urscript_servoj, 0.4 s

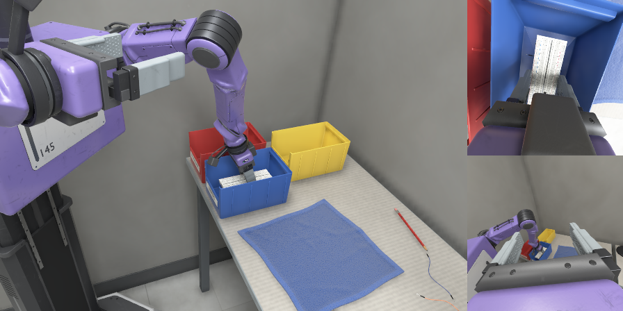R joints 87 78 126 126 141 45 -49, 398 -103 645, 21 98 -7, 98 -21 0, 94. L joints 112 -11 -28 125 150 -33 -87, 361 418 84, 22 22 -95, 71 -71 0, 54. Torso joints 833. Camera 660 -450 801, -31 76 -57, 92 40 4
servoj([1.5119, 1.3564, 2.2051, 2.2022, 2.4543, 0.7900, -0.8495]) # right
rq_move(0) # right
servoj([1.9511, -0.1988, -0.4971, 2.1761, 2.6236, -0.5771, -1.5258]) # left
rq_move(110) # left
set_torso([0.833])

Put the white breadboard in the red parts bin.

servoj([1.5107, 1.3602, 2.2064, 2.2048, 2.4575, 0.7897, -0.8518]) # right
servoj([2.0389, -0.1979, -0.5014, 2.2289, 2.5532, -0.5510, -1.5139]) # left
rq_move(137) # left
